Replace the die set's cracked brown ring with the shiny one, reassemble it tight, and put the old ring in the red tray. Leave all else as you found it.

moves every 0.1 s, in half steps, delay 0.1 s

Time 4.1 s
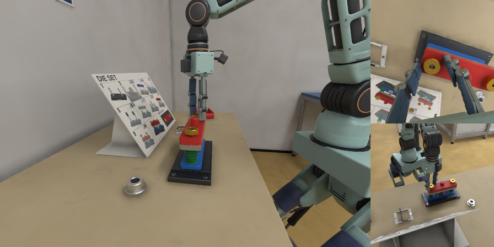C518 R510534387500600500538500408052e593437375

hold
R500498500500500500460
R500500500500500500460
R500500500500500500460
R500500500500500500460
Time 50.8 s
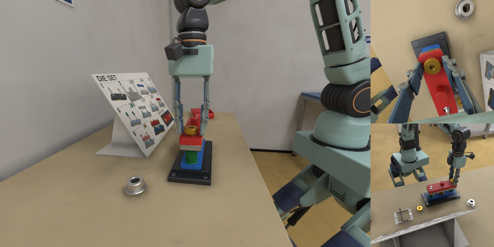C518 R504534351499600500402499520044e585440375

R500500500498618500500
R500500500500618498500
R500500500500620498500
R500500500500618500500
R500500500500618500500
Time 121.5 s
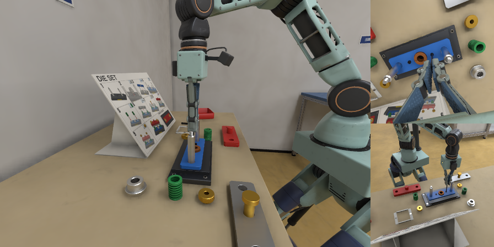C518 R505536360500600500481500402004e580447401

R500494500
R500488500498506500500
R500486500500548500500
R500494500500592500500
R500500500500612500500
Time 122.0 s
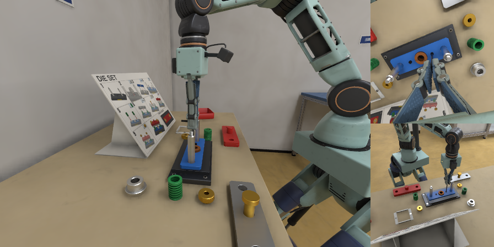C518 R505534360500600500462500407004e581446400

R500500502500616500500
R500500500500616500500
R500500500500616500500e508492475
R500500500500616500500
R500500502500618500500
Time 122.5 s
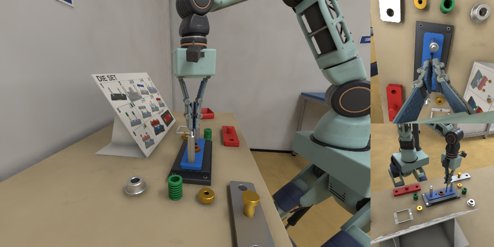C518 R505534360500600501400500492004e584442392

R502500498500614500500
R502500500500614500500
R500500500500616500500
R498500500498618500500
R500500500498616500500
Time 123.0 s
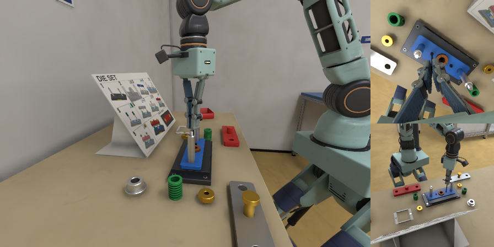C518 R505534360500600501447500585004e586441385

R500500500500616500500e503498488
R500500500500616500500
R500500500500616500500
R500500500500616500500
R500500500500618500500
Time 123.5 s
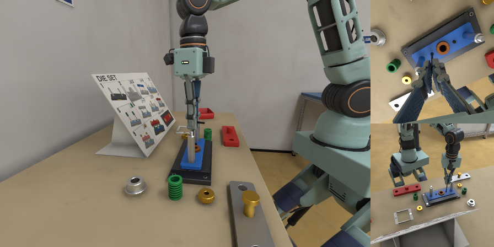C518 R505534360500600500542500591004e587440381

R500500500500616500500
R500500498500616500500
R500500500500616500500
R500500500500616500500
R500500500500614500500e504498493
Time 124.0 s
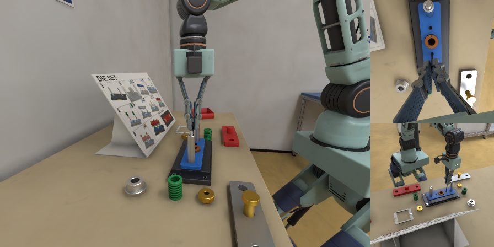C518 R505534360500600500600500492004e587439376

R500500500500608500500
R500502502500568500500
R500504498500524500500
R500508500
R500512500
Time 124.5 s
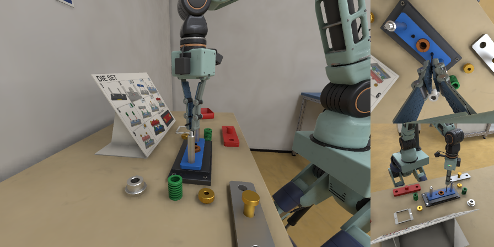C518 R505535360500600500576500435004e588439374

hold
R500504500
R500504500500500500500
hold
R500504500500492500500
R500504500500450500500
R500504500500408500500
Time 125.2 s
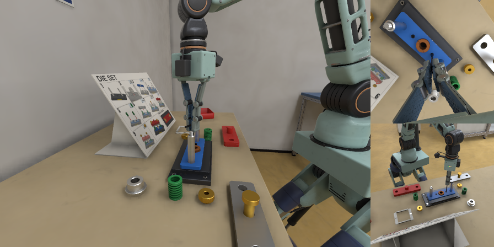C518 R505536360500600499576500435004e587439374

R500504500500386500500
R500504500500382500500
R500504500500382500500
R500504500500382500500
R500504500500382500500e493504521
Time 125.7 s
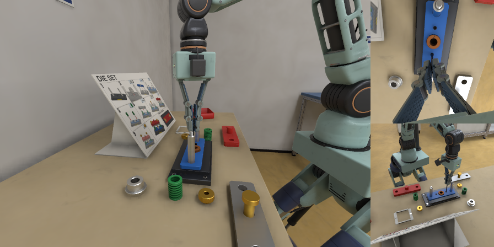C518 R505536360500600500595500530004e587439377

R500504500500380500500
R500504502500382500500
R500504500500382500500
R500504500500382500500
R498504500500382500500
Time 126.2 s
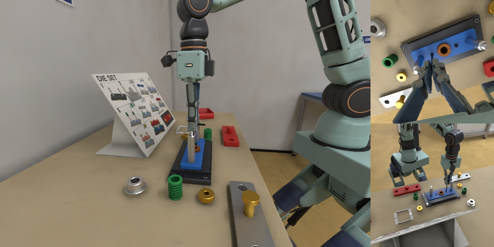C518 R505536360500600500517500599004e586440382

R498502500500382500500
R498502500500382500500e492506525
R500502500500380500500
R500502500500380500500
R500502500500382502500
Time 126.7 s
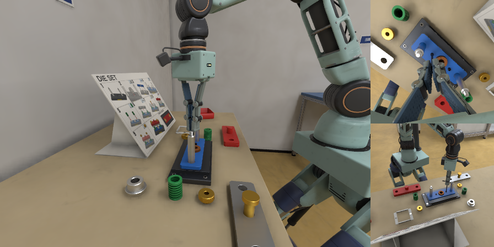C518 R505536360500600501420500559004e584441387

R500502500500382500500
R498502500500382500500e490512535
R498502500500382500500
R500502500498384500500
R500502500500382500500
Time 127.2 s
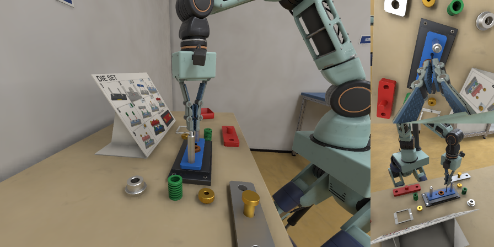C518 R505536360500600501406500465004e583444394

R500502500500382500500
R498502500498390500500
R498502500498430500500
R500500500
R500494500
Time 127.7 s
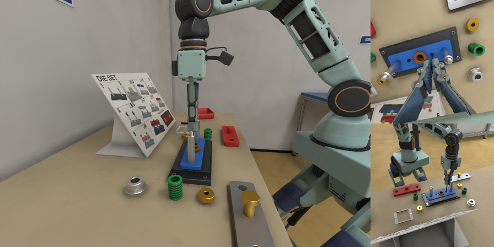C518 R505536360500600500482500402004e580448402

R500488500500506500500
R500486500500546500500
R500494500500592500500e511486476
R500500500500614500500
R500502500500618500500
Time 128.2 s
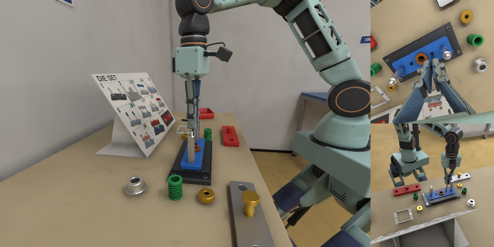C518 R505534360500600500453500412004e582446399

R500500500500616500500
R500500500500614500500
R500500500500616500500
R500500500500618500500
R500500500500616500500
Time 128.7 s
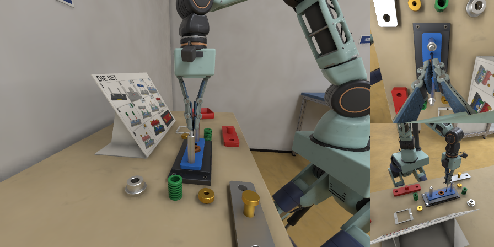C518 R505534360500600500400500502004e585442390

R500500500500616500500
R500500500500616500500e501496486
R500500500498618500500
R500500500498616500500
R500500498500616500500
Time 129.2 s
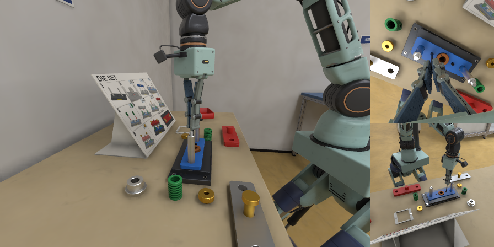C518 R505534360500600500457500590004e586440385

R500500500500616500500
R500500500500616500500
R502500500500618500500
R500500500500616500500
R500500500500616500500
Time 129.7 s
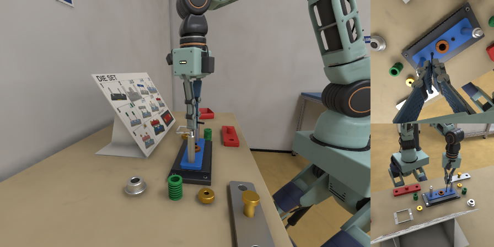C518 R505534360500600500561500579004e587440379

R500500500500616500500e502500492
R500500500500618500500
R500500502500618500500
R500500498500616500500
R500500500500606500500
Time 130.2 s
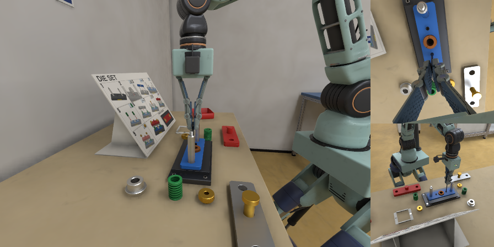C518 R505534360500600499598499481004e587439376

R500502500500568502500
R500504500
R500508500500504500500
R500510500
R500508500
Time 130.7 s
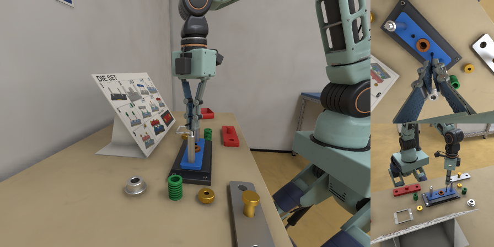C518 R505535360500600499576500435004e588439374

R500504500
hold
hold
R500504500500450500500
R500504500500402500500
R500504500500384500500
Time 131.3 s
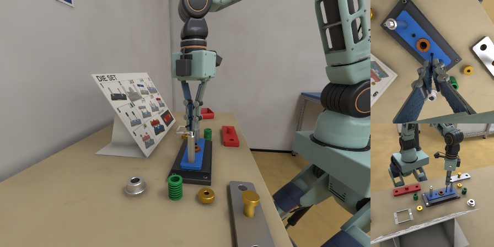C518 R505535360500600499584500446004e588439375

R500504500500382500500
R500504500500382500500e493504521
R500504500500380500500
R500504500500380500500
R500504500500380500500
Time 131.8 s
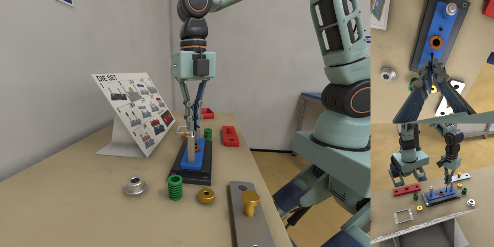C518 R505535360500600500592500539004e587440379

R500504500500382500500
R500504500500382500500
R500504500500382500500
R500502500500380500500
R498502500500382500500e492506525
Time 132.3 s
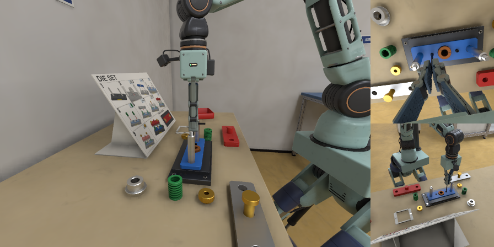C518 R505535360500600500495500600004e586440383

R498502500500382500500
R500502500500382500500
R500502500500380502500
R500502500500382502500
R498502500500380500500e491510531
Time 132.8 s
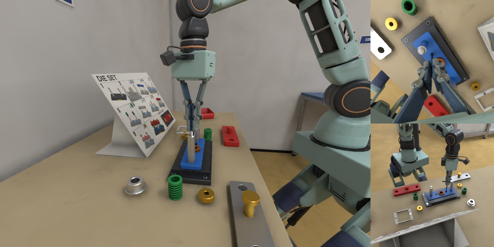C518 R505535360500600501414500551004e585442388

R498502500500382500500
R498502500500382500500
R500502500500382502500
R500502500500382502500e489516539
R498502500500382500500
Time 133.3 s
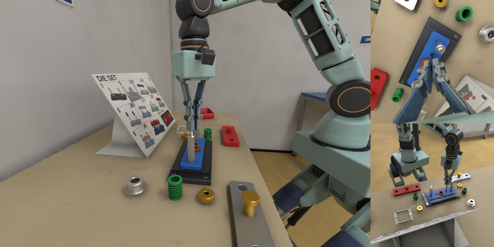C518 R505535360499600501423500436004e583444396

R498502500500392500500
R498502500498430500500
R498500500
R498494500
R500488500500506502500
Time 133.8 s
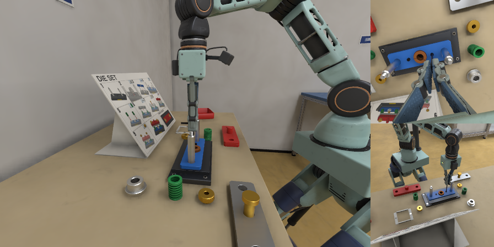C518 R505535360500600500486500401004e580448403

R500486500500548502500
R500494500500592500500
R500500500500612498500
R500500500500616500500
R500500500500616500500
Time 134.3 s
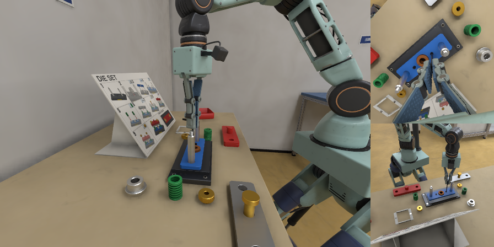C518 R505534360500600500434500424004e582445398

R502500500500616500500e506490475
R500500500500614500500
R500500500500614500500
R500500500500616500500
R500500500500618498500
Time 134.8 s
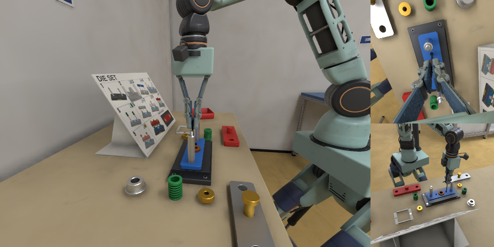C518 R505534360499600501403499523004e585442390

R500500500498616500500
R500500500500616500500
R502500500500618500500
R500500500500616500500
R500500500500614500500e502498490
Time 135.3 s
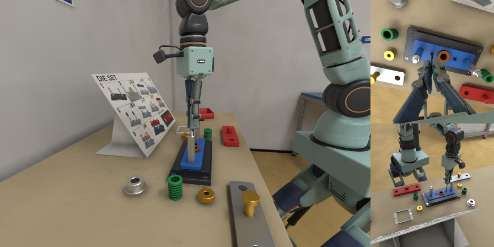C518 R505534360500600500478500598004e586440383

R500500500500616500500
R500502500500616500500
R500500498500618500500
R500500500500618500500
R500500500500618502500
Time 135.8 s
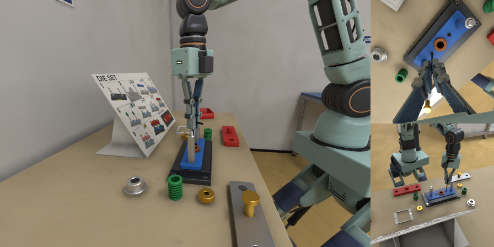C518 R505534360501600500576499564004e587440379

R500500500500616502500
R500500500500616500500
R500500500500616500500
R500500500500606500500
R500500500500566500500
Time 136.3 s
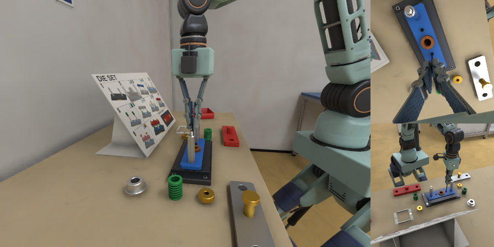C518 R505534360500600500592500460004e588439375

R500504500500524500500
R500508500e496502507
R500512500
R500508502500500500500
R500504500
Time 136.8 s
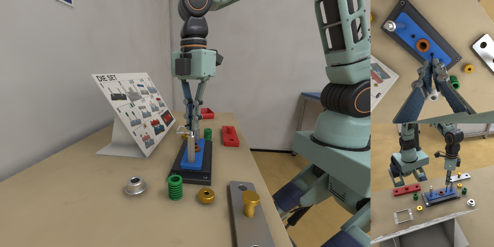C518 R505535360500600499576500435004e588439375

hold
hold
R500504500500452500500
R500504500500402500500
R500504500500384500500
R500504500500382500500
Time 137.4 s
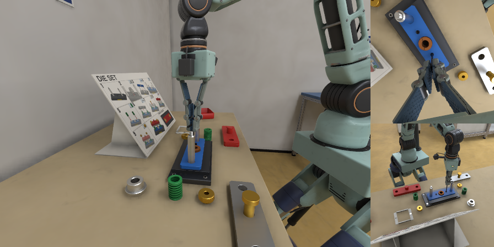C518 R505535360500600499593500464004e588439376

R500504500500380500500
R500504500500380500500
R500504500500382500500
R500504500500384500500e491506521
R498504500500382500500
